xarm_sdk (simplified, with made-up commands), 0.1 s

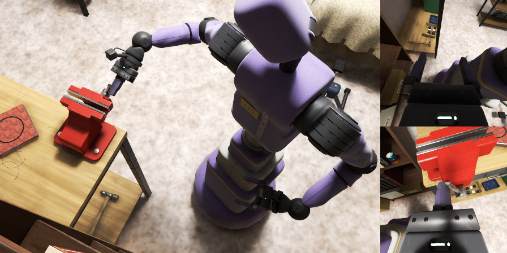R 306 -379 952, 89 21 -41, 23 -97 1, 0. L 181 95 792, 36 -86 -36, -91 -40 5, 68. Camera 476 165 1819, -28 -31 -91, -75 67 0
right.set_servo_cartesian([306.5, -379.2, 952.0, 179.3, -65.5, 13.9])
right.set_gripper_position(0)
left.set_servo_cartesian([181.4, 95.0, 792.2, 171.6, -68.7, -58.5])
left.set_gripper_position(850)

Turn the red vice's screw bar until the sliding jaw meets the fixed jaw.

right.set_servo_cartesian([322.4, -413.7, 965.2, 178.8, -65.8, 14.3])
left.set_servo_cartesian([181.6, 94.7, 792.3, 171.7, -68.7, -58.6])
